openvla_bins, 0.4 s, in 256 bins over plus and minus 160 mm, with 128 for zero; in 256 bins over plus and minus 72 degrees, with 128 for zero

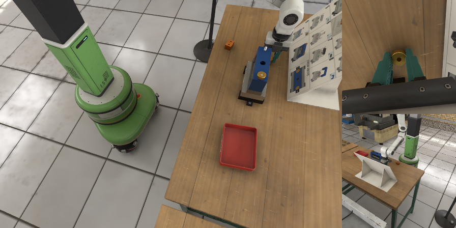R 449 -254 915, 9 47 88, 94 24 -23, 28. Base. Camera 1561, -8 -48 -87

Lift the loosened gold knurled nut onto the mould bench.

128 131 133 128 128 129 136 128 128 128
